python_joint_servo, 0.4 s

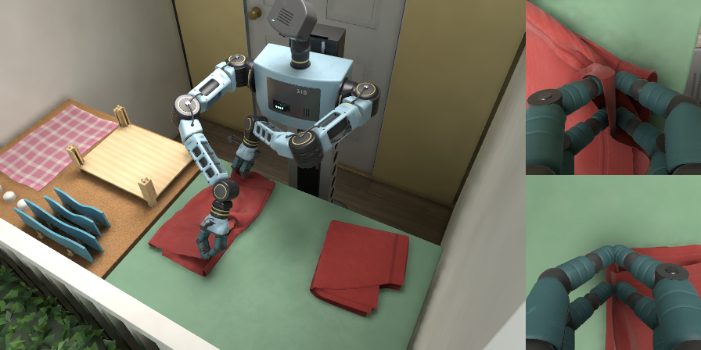R joints 92 17 -116 79 -128 55 -1, 645 -79 80, 64 -5 -77, -8 -100 0, 0, tips 19 -4 131, 19 5 132, -19 8 130, -19 -8 130. L joints 85 -17 -112 106 -126 75 -50, 257 -168 44, 34 -22 -91, -94 1 -35, 0, tips 19 7 128, 19 -7 129, -19 -6 129, -19 7 129. Torso joints 670. Base. Camera 1221 473 1282, -59 -33 -74, -43 90 -6
right.servo_j([1.605, 0.300, -2.032, 1.387, -2.240, 0.963, -0.023])
right.gripper.move(0.000)
right.move_thumb(0.019, -0.004, 0.131)
right.move_index(0.019, 0.005, 0.132)
right.move_middle(-0.019, 0.008, 0.130)
right.move_ring(-0.019, -0.008, 0.130)
left.servo_j([1.477, -0.292, -1.950, 1.851, -2.202, 1.308, -0.873])
left.gripper.move(0.000)
left.move_thumb(0.019, 0.007, 0.128)
left.move_index(0.019, -0.007, 0.129)
left.move_middle(-0.019, -0.006, 0.129)
left.move_ring(-0.019, 0.007, 0.129)
torso.move(0.670)
base.move(0.000, 0.000, 0.000)

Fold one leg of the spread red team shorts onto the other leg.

right.servo_j([1.581, 0.178, -2.001, 1.189, -2.185, 0.944, -0.111])
right.move_thumb(0.019, 0.019, 0.115)
right.move_index(0.019, -0.033, 0.104)
right.move_middle(-0.019, -0.024, 0.108)
right.move_ring(-0.019, 0.024, 0.108)
left.servo_j([1.477, -0.292, -1.950, 1.851, -2.202, 1.307, -0.874])
left.move_thumb(0.019, -0.010, 0.119)
left.move_index(0.019, 0.021, 0.110)
left.move_middle(-0.019, 0.021, 0.110)
left.move_ring(-0.019, -0.021, 0.111)
